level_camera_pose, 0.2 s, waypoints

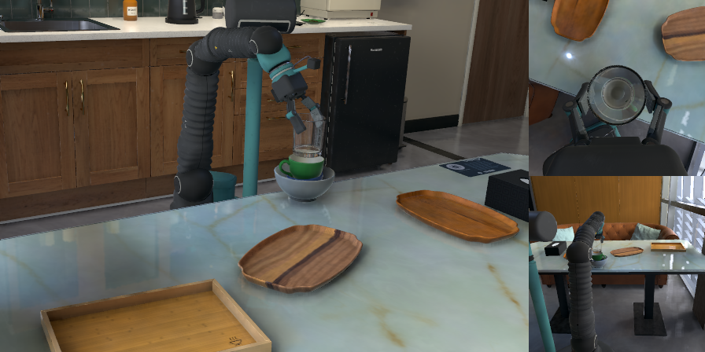R 131 406 1597, 50 79 -36, -59 0 -81, 77. Camera 591, 1 32 95, 100 -5 0
R533602649550579464441500419077

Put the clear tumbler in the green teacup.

R533606649550579464441500419063
